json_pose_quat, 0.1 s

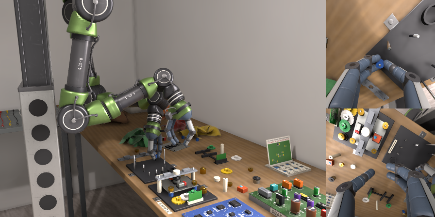R 365 -269 946, 0 0 -100, -65 76 0, 25, tips 0 -22 145, 12 21 146, -12 21 146. L 321 -89 832, 6 7 -100, -64 -76 -10, 5, tips 0 13 145, 12 -9 147, -12 -9 147. Base. Camera -59 -1327 1330, 31 92 -22, 95 -32 -2
{"right": {"position": [0.365, -0.269, 0.946], "rotation": [0.002, -0.344, 0.939, 0.001], "gripper": 0.025, "thumb": [0.000, -0.022, 0.145], "index": [0.012, 0.021, 0.146], "middle": [-0.012, 0.021, 0.146]}, "left": {"position": [0.321, -0.089, 0.832], "rotation": [0.046, -0.939, 0.341, -0.016], "gripper": 0.005, "thumb": [0.000, 0.013, 0.145], "index": [0.012, -0.009, 0.147], "middle": [-0.012, -0.009, 0.147]}, "base": [0.000, 0.000, 0.000]}

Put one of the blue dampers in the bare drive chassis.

{"right": {"rotation": [0.003, -0.344, 0.939, 0.001], "gripper": 0.026}, "left": {"position": [0.321, -0.089, 0.826], "gripper": 0.002, "thumb": [0.000, 0.012, 0.145], "index": [0.012, -0.008, 0.147], "middle": [-0.012, -0.008, 0.147]}}
